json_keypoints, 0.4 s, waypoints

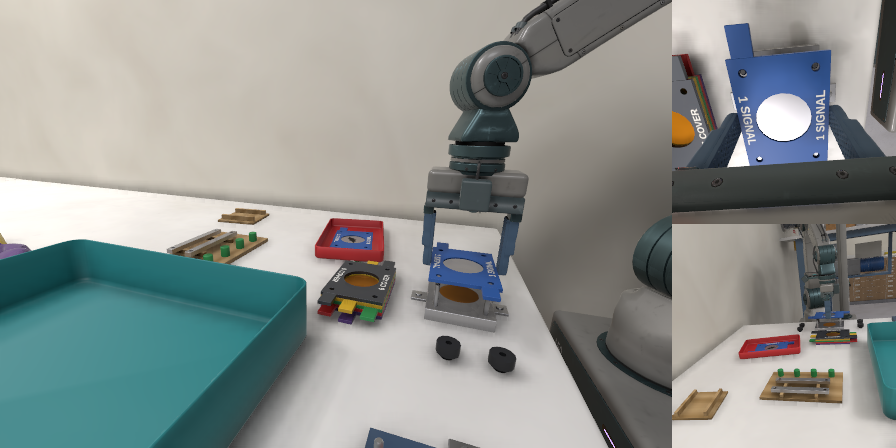R 365 82 68, -1 -1 -100, -100 3 1, 83. Base. Camera 416 521 231, 28 -92 -28, -96 -29 2
{"arm": {"points": [366.4, 83.1, 188.3, 417.0, 80.7, 67.9, 313.8, 84.0, 68.7]}, "base": [0.0, 0.0, 0.000]}

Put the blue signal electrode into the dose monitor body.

{"arm": {"points": [366.5, 83.2, 177.3, 414.7, 80.8, 56.9, 316.3, 83.9, 57.7]}}
